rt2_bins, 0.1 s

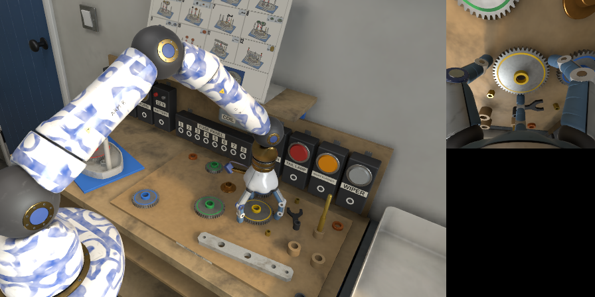R 549 -192 24, 0 0 -100, 96 -29 0, 102, tips 0 -59 147, 51 29 147, -51 29 147. Base. Camera -122 -467 685, 72 43 -55, 54 -84 7

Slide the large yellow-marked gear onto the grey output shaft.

0 128 128 128 128 128 128 75 128 130 128 127 127 128 129 127 128 128 128 128
